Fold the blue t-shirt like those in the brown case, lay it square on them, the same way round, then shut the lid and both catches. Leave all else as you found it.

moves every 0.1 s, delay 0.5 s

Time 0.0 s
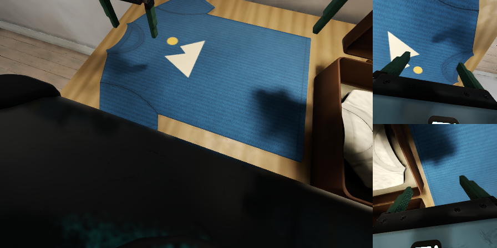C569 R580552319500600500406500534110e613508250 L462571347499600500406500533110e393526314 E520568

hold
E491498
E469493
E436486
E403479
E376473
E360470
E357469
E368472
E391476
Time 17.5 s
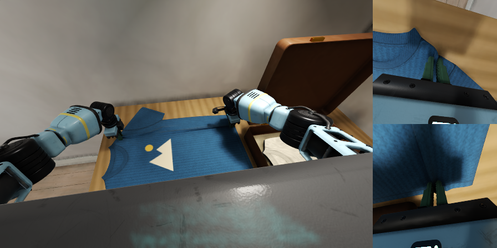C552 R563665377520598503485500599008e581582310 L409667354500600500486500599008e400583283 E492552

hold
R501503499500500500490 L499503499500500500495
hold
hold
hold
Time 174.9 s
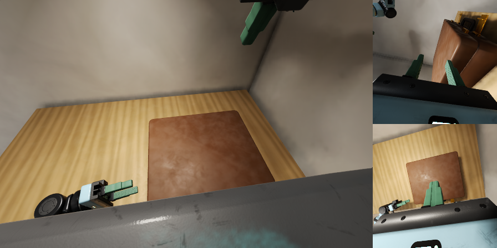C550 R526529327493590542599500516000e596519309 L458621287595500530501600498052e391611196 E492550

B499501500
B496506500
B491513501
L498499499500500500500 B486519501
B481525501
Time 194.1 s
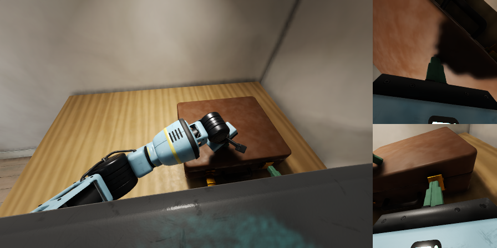C550 R586644311486531594599500515000e640565259 L542633332540588527427548452000e451595284 E492550

R499504492
R499503495
R499502498
hold
R501501501
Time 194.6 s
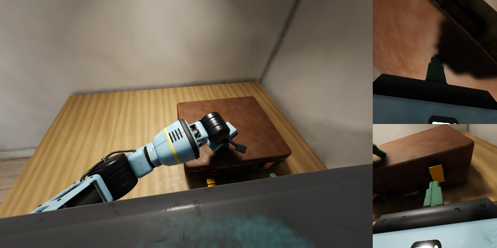C550 R585645304486531594599500515000e639567260 L542633332540588527426548452000e451595284 E492550

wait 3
R495502499
R488505497500499500500
R480507495500498500500
R474509493500498500500
R469510491500498500500
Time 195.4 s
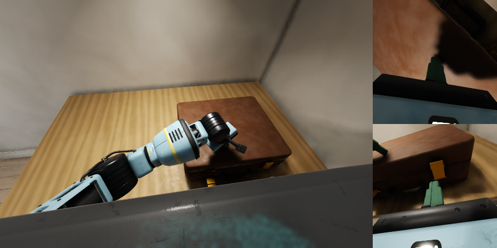C550 R585646303485531594599500515000e639569260 L542633332540588527426548452000e451595284 E492550

R467510491500497500500
R466509492500497500500e482526510
R466509493500497500500e481525510
R465508494499497500500e481524508
R465508493499497500500e481524506
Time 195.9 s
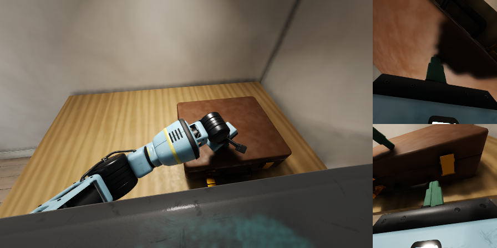C550 R575649300483531594598500518000e634579263 L542633332540588527426548452000e451595284 E492550

R465506494500497500500e479523506
R465506495500497500500e478522505
R465506495500497500500e478522505
R465506495500497500500
R466504495500497500500
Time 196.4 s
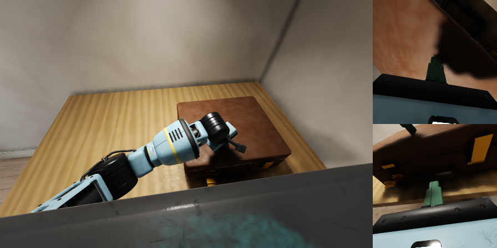C550 R556654295478531592597500523000e624593268 L542633332540588527426548452000e451595284 E492550

R469503496499497501500
R476503497499497501500
R484502498
R492501499
hold
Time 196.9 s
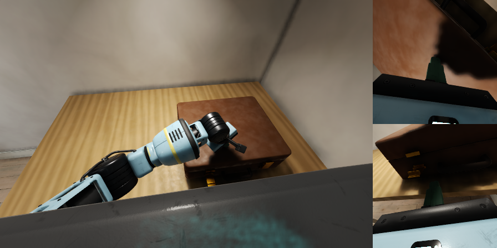C550 R536657291473530591596499529000e611605269 L542633332540588526426548452000e451595284 E492550

hold
hold
hold
hold
R501500502
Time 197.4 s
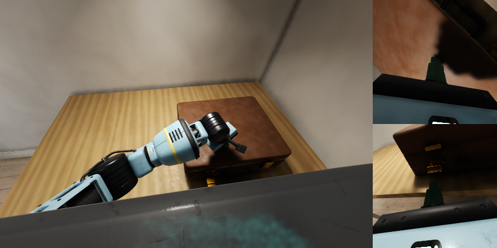C550 R526658290470531590595500531000e606608269 L542633332540588527426548452000e451595284 E492550

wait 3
R501501502500498500500
R501501504500495500500
R501500506500493500500e507489510
R500500507500491500500
R499500509500491500500
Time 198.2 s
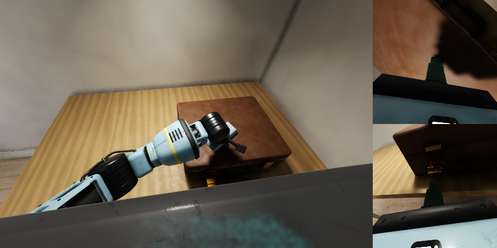C550 R526658290470531590595500532000e606608269 L542633332540588527426548452000e451595284 E492550

R499501509500492500500
R499501511500495500500
R499501512
R499500511
R500500508
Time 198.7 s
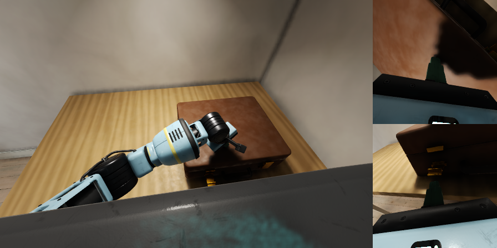C550 R526658293458531586590500544000e610603274 L542633332540588527426548452000e451595284 E492550

R500497504
R500493501
R501491500
R501490501
R501490501
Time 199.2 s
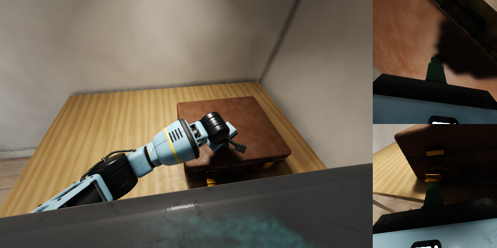C550 R526658298455531584588500548000e611600276 L542633332540588527426548452000e451595284 E492550

R500490502
R500491503
R500491503e502495505
R500492504
R500491505
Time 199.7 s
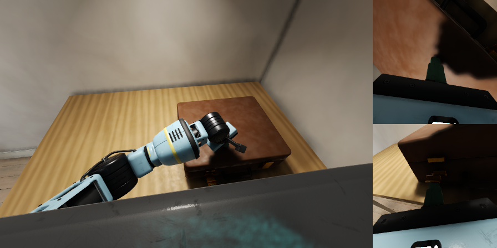C550 R526653298455531584588500548000e613599277 L542633332540588527426548452000e451595284 E492550

R500492506
R500493506
R500493507
R500493508
R500494508
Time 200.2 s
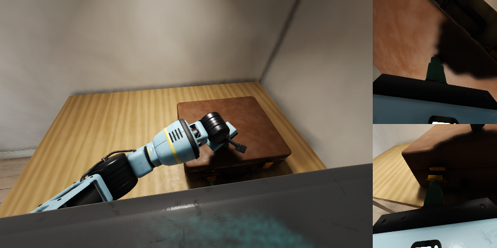C550 R525648300455531584588500548000e614596278 L542633332540588527426548452000e451595284 E492550

R500496507
R500497506
R500498505
hold
hold
